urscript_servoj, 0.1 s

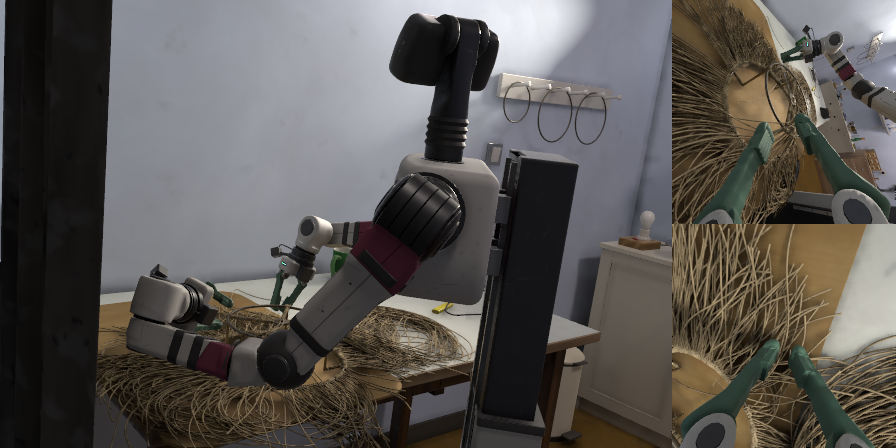R joints 4 60 54 -98 67 9, 388 -515 802, 30 18 -94, -65 -68 -33, 14. L joints 31 -2 65 -111 96 168, 419 -64 923, -23 -90 -36, -32 -28 90, 28. Torso joints 754. Camera 79 1144 1355, 11 -97 -19, -99 -13 11
servoj([0.0637, 1.0469, 0.9491, -1.7092, 1.1702, 0.1489]) # right
rq_move(219) # right
servoj([0.5329, -0.0413, 1.1410, -1.9324, 1.6721, 2.9372]) # left
rq_move(184) # left
set_torso([0.754])

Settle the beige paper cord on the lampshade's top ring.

servoj([0.0886, 1.0125, 0.9053, -1.7366, 1.1590, 0.1226]) # right
